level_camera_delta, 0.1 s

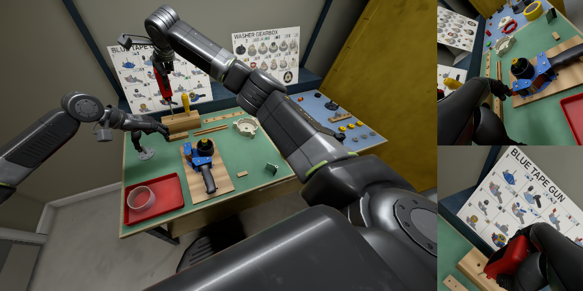R -211 305 554, -3 100 -4, -51 2 86, 35, tips 16 21 124, 23 72 125, 3 70 125, -10 43 56, -22 42 51. L -236 422 348, 0 100 0, -83 0 -55, 84, tips 15 3 124, 23 -96 125, 6 -97 125, -10 -40 66, -22 -39 59. Base. Head -22 51. Camera 578, 0 78 63, 100 0 0

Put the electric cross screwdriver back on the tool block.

R482513520502506501485t503550476i498473491m502475489r500500500l500500500 L500500500500500500499m500501500r500500500l500500500 B500500500
